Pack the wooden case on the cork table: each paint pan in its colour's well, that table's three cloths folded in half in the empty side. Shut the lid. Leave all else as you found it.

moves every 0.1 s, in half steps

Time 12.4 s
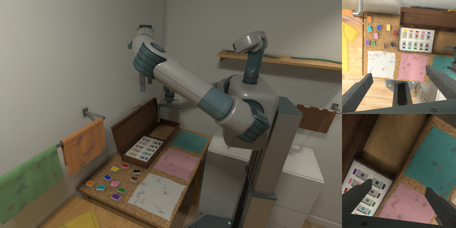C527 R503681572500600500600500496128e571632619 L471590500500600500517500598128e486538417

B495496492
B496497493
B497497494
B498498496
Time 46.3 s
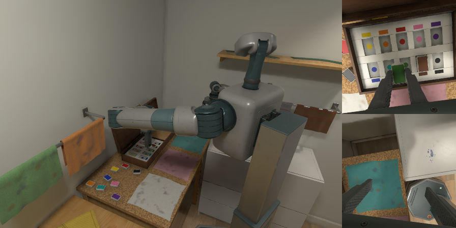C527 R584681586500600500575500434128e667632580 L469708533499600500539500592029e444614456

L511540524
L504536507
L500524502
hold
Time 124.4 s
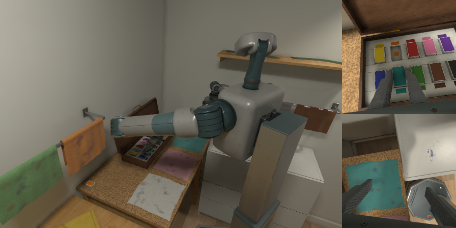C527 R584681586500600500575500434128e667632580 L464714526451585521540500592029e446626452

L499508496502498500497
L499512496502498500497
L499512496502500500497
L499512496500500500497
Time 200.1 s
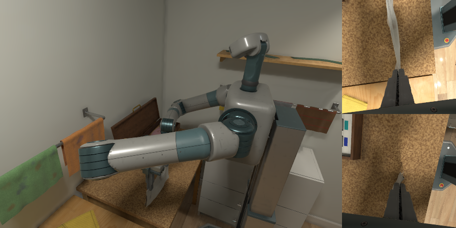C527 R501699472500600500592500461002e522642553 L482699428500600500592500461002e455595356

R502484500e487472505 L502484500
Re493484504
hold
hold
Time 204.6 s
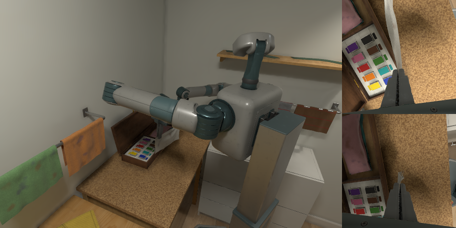C527 R518683557492599506576510436002e600619589 L487682520491599505576510435002e442583457

R466498599506490509500 L482498590508490509500
R466498599506490511500 L482498590508490509500
R466496599506490511500 L482498590506490511500
R467496601508490510500 L481498590506488511500
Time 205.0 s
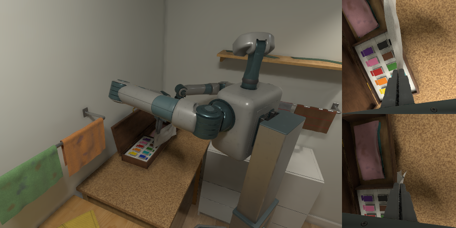C527 R512683573487599508579516440002e603617591 L484682535487599508579516440002e447585465

R466496599508488509500 L482496590506488511500e539508559
R466498599508488509500 L482496588508490509500e541506559
R466498599506488509500 L482496588508490509500
R466498597506490511500 L480498588508490509500
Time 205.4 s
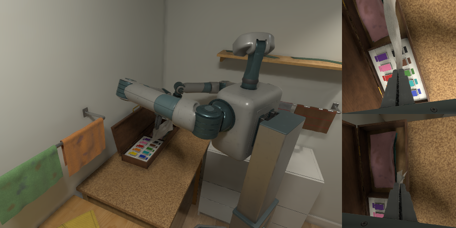C527 R507683589482598510582521446002e604616591 L481682549481598510581521446002e453585474

R466496597506490511500 L480496588508490509500
R466496597508490510500e481492498 L480496588508490509500
R466496599508490509500e477490497 L480496588506490511500
R466496599508490509500 L480498588506488511500
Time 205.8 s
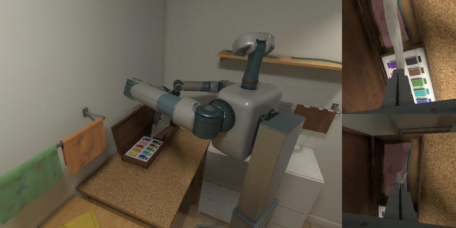C527 R501683605476596512583526452002e603615591 L478682564476596512583526451002e460588483

R466496599508490509500 L482498588506488511500
R466494597506490511500 L482496588508488509500
R465496595506490511500 L482496586508490509500e568522559
R468496589508490509500 L482496579508490509500
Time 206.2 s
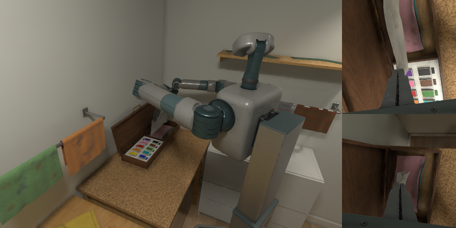C527 R495682623470595513585532458002e597615590 L474682580470595513585532458002e472591494

R472496580508490507500 L485496571508492509500
R475494565506492507500 L486496558506494507500
R480496551505494505500 L487496546505494505500
R485496536 L491496533
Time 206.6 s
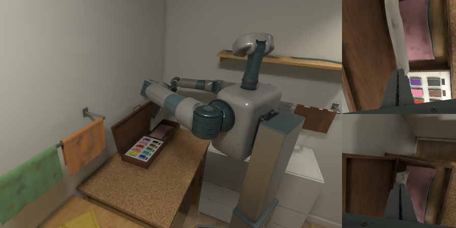C527 R491682633467593514585536462002e592614588 L472682589467593514585536462002e479594499

R491496524503498503500 L494498520503496503500
L498498511
hold
hold
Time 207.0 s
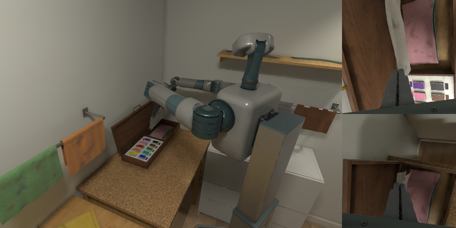C527 R490682637465593514585537463002e590614588 L472682593466593515585537464002e482595501

hold
hold
hold
hold
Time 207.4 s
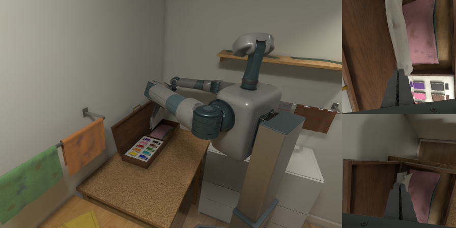C527 R490682637465593514585538463002e590614588 L472682593465593515585538464002e482595501

R501496494 L498496492
hold
hold
hold
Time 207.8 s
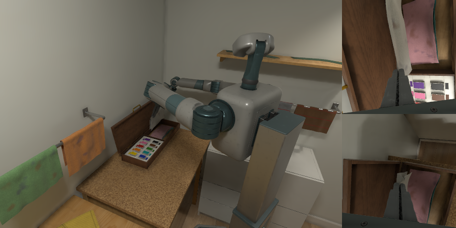C527 R490682637465593514585538463002e590614588 L471682592465593515585538464002e482595501

hold
hold
hold
hold
hold
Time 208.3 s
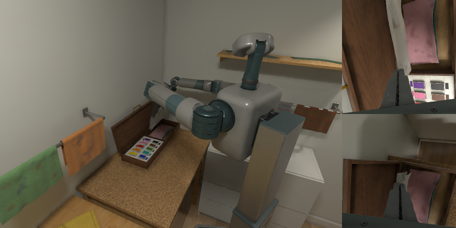C527 R490682637465593514585538463002e590614588 L471682592465593515585537464002e482595501

hold
hold
hold
hold
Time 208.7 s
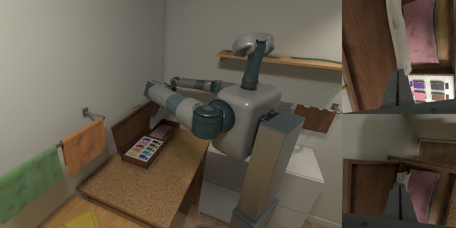C527 R490682637465593514585538463002e590614588 L471682592465593515585537464002e482595501

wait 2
R499500496 L499502496
R497506497 L497506497
R493514497502500502500 L493516497500500502500
R491524498 L489524498501500504500
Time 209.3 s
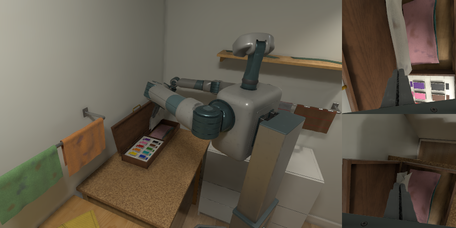C527 R490683637465593514585538463002e589615587 L471683592465593515585538464002e482596501

R488534501503500503500 L488534501
R486540501503500503500 L486540501503500503500
R484544503503500505500 L484544501503500505500
R482546504503500505500 L482546502
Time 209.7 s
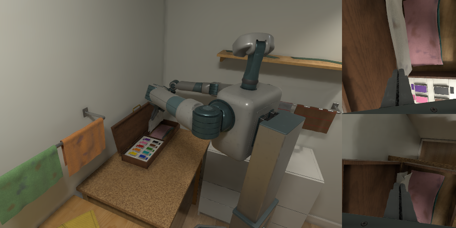C527 R487690637463592515584540464002e586619585 L468690593463592515584540464002e484602502

R480546504503500505500 L478546505503500505500
R480544504504500507500 L478546505504500507500
R490540500e473520479 L488542501504500507500
R505540493503500505500e498522490 L505540493504500507500
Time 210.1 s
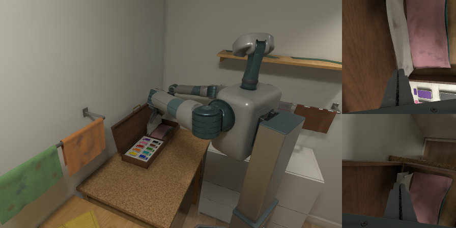C527 R484697638461590516583543464002e583622583 L465697594461590516583543465002e486607502

R522532487503500505500 L522532487
R535528482 L535530480
R541526481503500503500 L540526479503500503500e507512503
R540526479503500503500 L540528477e506510501
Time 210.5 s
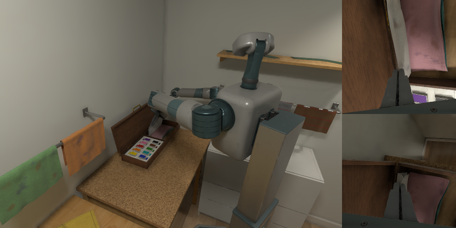C527 R489703637459589518582545465002e591626584 L470702593458589518582545465002e487609502

R539528479 L539530479
R540530479 L539530479500500502500
R539530479500500502500 L540532479
R539532479501500504500 L540530479500500502500
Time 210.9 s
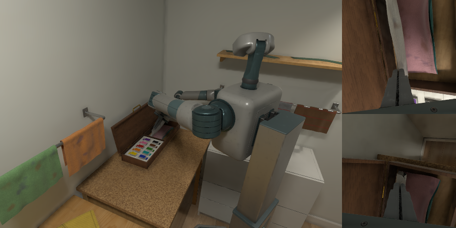C527 R495708634458589519582546465002e599629586 L476707590457589518581546465002e487610502

R540532479 L539532479500500502500
R540532479 L539532479501500504500
R539532479500500502500 L538532477
R539530479 L539530479
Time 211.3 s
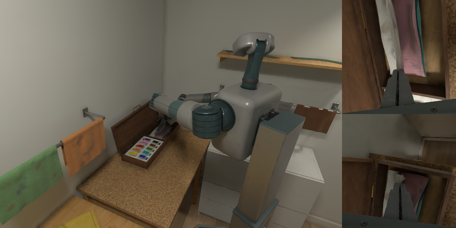C527 R501713632456588519581548465002e607633586 L482713587456588519581548465002e489613502

R537530480501500504500 L537530480502500502500e511538496
R535528482 L535530480
R534526485 L533528481502500502500
R529522483 L527522484501500504500
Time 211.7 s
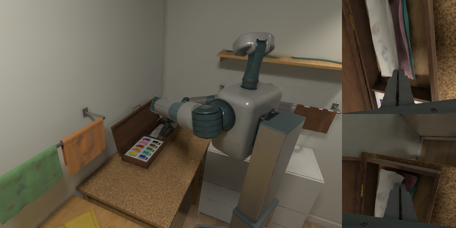C527 R506718629455587519580549465002e614636586 L487718585455587519580549466002e490618502

R524518487 L524518487
R520514488 L518514490
R514510491502500502500 L514510491
R511506494 L510506492
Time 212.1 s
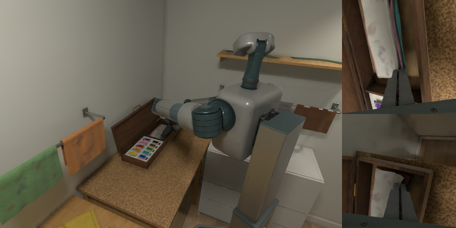C527 R510721628454587519580549466002e617637586 L491721584454587519580550466002e492620502

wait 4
L499498496
hold
hold
hold
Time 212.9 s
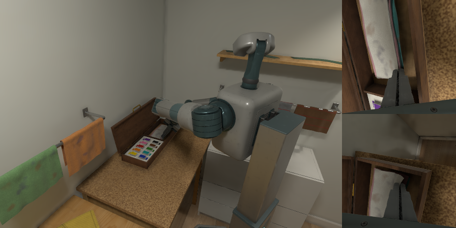C527 R511722627454587520580550466002e618638586 L492722583454587519580550466002e492621502

R500496498500500500514 L499498496502500500514
hold
hold
hold
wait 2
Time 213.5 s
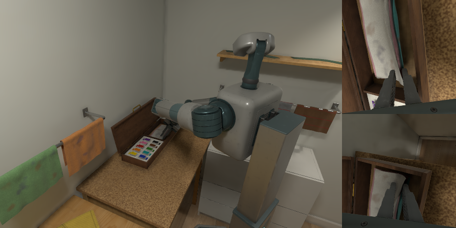C527 R511722628454587520580550466016e618638586 L492722583454587520580550466016e492621502

hold
R503494495 L503494495
R505490495 L505490495
R511482494 L510482492
R516474490 L516474490
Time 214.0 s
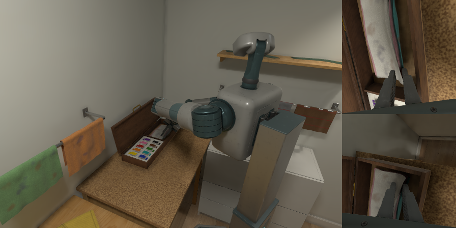C527 R511720627454587520580550466016e619637586 L492720583454587520580550466016e492620502

R522466487e523480511 L522466487
R525460484 L526460486
R530456485500500498500 L528456486
R528452486497500497503 L530454485498500498503
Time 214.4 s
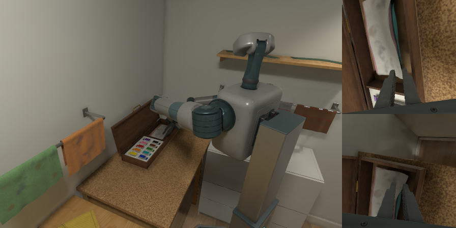C527 R515715626454587520580550466016e625634588 L496715581454587520580550466016e490616502

R528452486497498495500 L527452484497500495500
R524450487496498493500 L524450487496500493500e493466506
R522454487496500493500 L521456485496500491500
R518458488496500493500 L518460488496500493500
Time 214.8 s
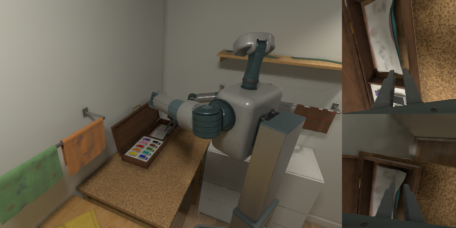C527 R519708624457589518581546465019e628629590 L500707579457589518581547465019e488610502

R516470490 L514470491
R511478494499500494503 L511478494497500497503
R505486495 L505486495
R501492496500500498500 L503492495500500498500
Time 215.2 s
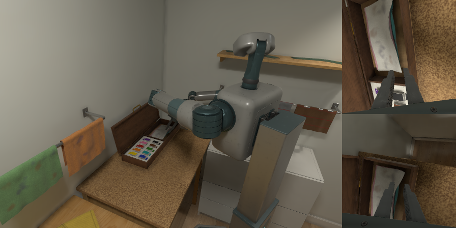C527 R521704623460590517583544465022e629627591 L502704579459590517582544464022e487608502

hold
L499498496
hold
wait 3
R497492495 L497498488
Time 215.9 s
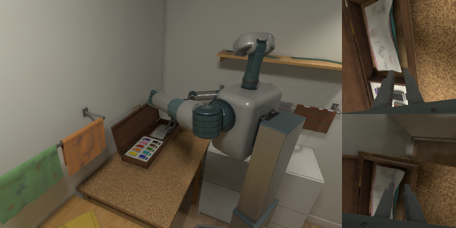C527 R521704623460590517583544465022e629627591 L502704579460590517582544464022e486608502

R492486491 L493498477500500498503
R481474486 L484496456499500496500
R471462482500500502500 L476496436499500494504
R460448478 L467496413496500493500
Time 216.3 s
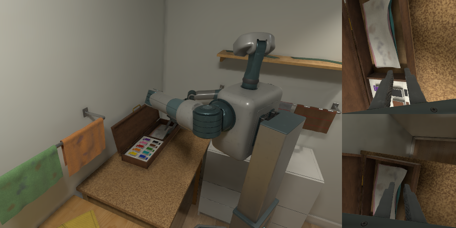C527 R519702622459590517583544465022e628626591 L500704574461590517583543464027e481607499

R453436473503500503500 L461496396496500491500e416484442
R449430470 L459496384496498489500e410478433
R446426469503500503500 L457496378496498489505
R446426469 L457498374494500489500
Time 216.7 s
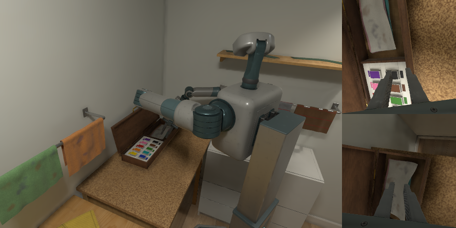C527 R511692618458589518582546465022e623623592 L494704557466593516585538464032e467603489

R446426469501500504503 L456496372494500489500
R444424467 L457496374494500489500
R444426469501500504500 L457496374493500487505e423486406
R444424469503500503500 L457496374493500487500e428488403
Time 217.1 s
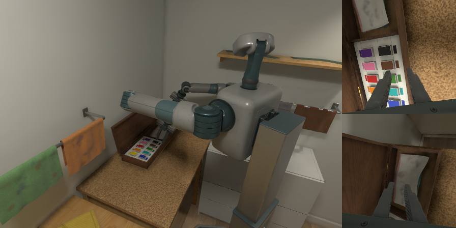C527 R501679613456588518581548465025e615618593 L486703535472595512587531462037e450600471

R446426469 L457496374494500489503e431486398
R444428467503500503500 L457498374494500489500e434488392
R441432466 L455498375494498489500e439490388
R435442463 L453498377496498489500e444490383
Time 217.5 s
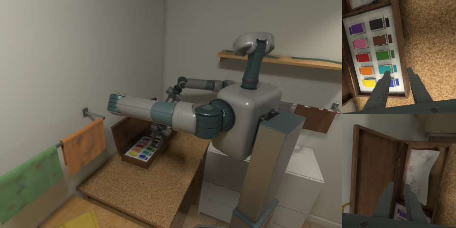C527 R493669609455587519580549466025e609615593 L480703518477597510589525462040e442599458

R428450458500500502503 L453500377496500489505e450488380
R420458454 L453500377496500489500e455486375
R416464451 L453502377494500489503
R416466451 L453502377494500491500
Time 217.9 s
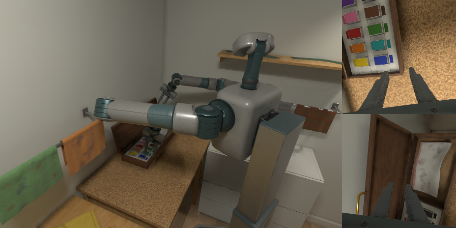C527 R481662603454587519580550466028e597611591 L472703499483598508590519461048e435597438

R416468451 L454502379494500491503
R416468453 L454500379496500491500
R416468453e408476464 L454500379496500489503
R417468455 L454500379496500489500e497498351
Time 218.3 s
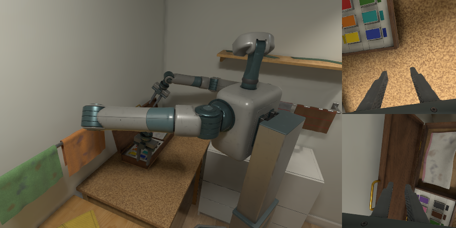C527 R467658595454587519580550466028e583609586 L465704480489599505591513461054e431596415

R417470456 L454502379494500489503e506512345
R423478465 L456502383494500491500e513512350
R430486478 L458502388494500491500
R440494488 L462502400496500493500
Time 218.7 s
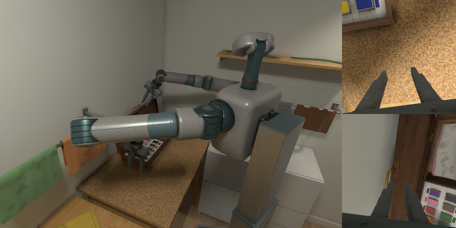C527 R454654589455587520580549466028e570605580 L457705462494600503592506460057e432597391

R448498497 L469500413496500493500
R457498501 L474500428496498493500
R468500503 L481500441497500495503
R478500503 L487500458497500497500
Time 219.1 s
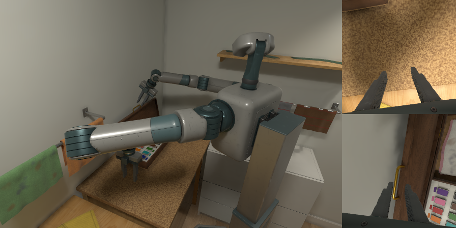C527 R446654589454587519580550466028e562604574 L452705449499600501592502461057e436596376

R486500501 L492500471
L497498484
hold
hold
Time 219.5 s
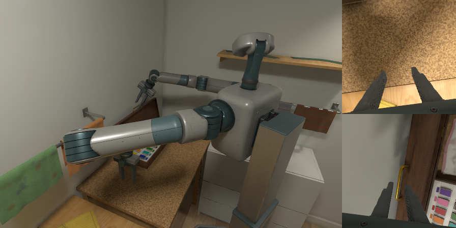C527 R444654589454587520580550466028e560604573 L451705445500600500592500460060e437596372

hold
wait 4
R506498501 L505498503
hold
hold
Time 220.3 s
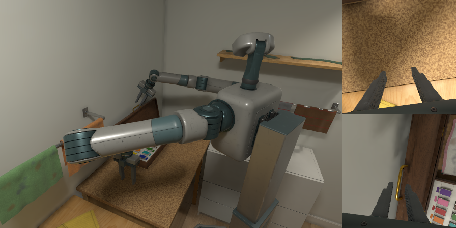C527 R444654589454587520580550466028e561604573 L451705445500600500592501460060e437596372

hold
hold
R502500500
R500502502500500500495
R497510503
